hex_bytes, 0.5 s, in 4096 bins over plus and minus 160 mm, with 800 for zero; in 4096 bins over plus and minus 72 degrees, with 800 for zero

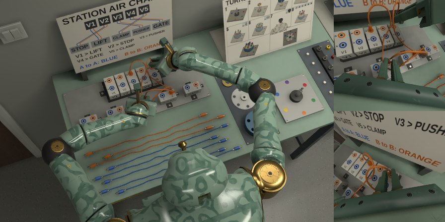R -11 1360 797, -60 72 34, 49 1 87, 12. L -41 1376 643, 12 73 67, 99 0 -17, 10. Base. Camera 1461, 3 92 39, 100 -3 0

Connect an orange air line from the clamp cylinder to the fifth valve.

79380385E7F97F67F9FFF7A97E78677FC8127FDFFF800800800
